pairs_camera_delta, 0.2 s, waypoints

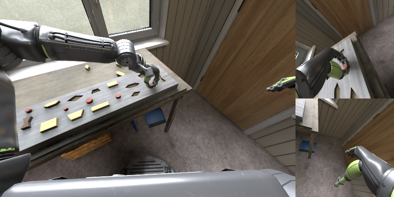R 458 9 332, 0 62 78, 12 -78 62, 96, tips 15 -12 123, 21 106 124, 4 106 125, -13 107 122, -28 104 102. L 19 -70 511, 1 61 79, -78 50 -38, 12, tips 14 -34 124, 23 -60 125, 6 -62 125, -10 -43 56, -22 -42 51. Base. Head -2 51. Camera 426, 0 -63 -78

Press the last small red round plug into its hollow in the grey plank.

R: position x=+0 y=+0 z=+0 | L: position x=+0 y=+2 z=+1 rotation rx=-0.1 ry=+0.6 rz=+0.8 grip=-12 thumb thumb_x=+2 thumb_y=-18 thumb_z=-7 index index_x=-1 index_y=+10 index_z=-4 middle middle_x=+0 middle_y=+9 middle_z=-4 ring ring_x=+0 ring_y=+1 ring_z=+0 little little_x=+1 little_y=+0 little_z=+0 | base forward=+0 left=+0 turn_left=+0.0
